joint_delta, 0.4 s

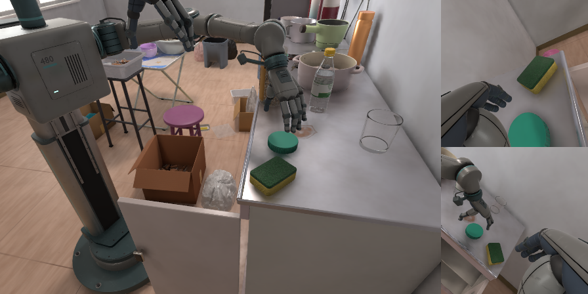R joints 152 18 51 80 -25 -69 38, 560 0 1187, 0 0 -100, 90 45 0, 93, tips 15 -10 122, 21 103 119, 4 105 123, -13 105 119, -28 101 98. L joints 100 40 78 55 97 67 136, 716 242 942, -1 0 -100, -81 58 1, 93, tips 15 16 119, 21 -109 116, 4 -111 120, -13 -111 116, -28 -107 95. Torso joints 735. Camera 940 -356 1317, -46 65 -60, 83 56 -3

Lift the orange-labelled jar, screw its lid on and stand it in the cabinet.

L469439510404516496459500i500500500r500500500l500500500
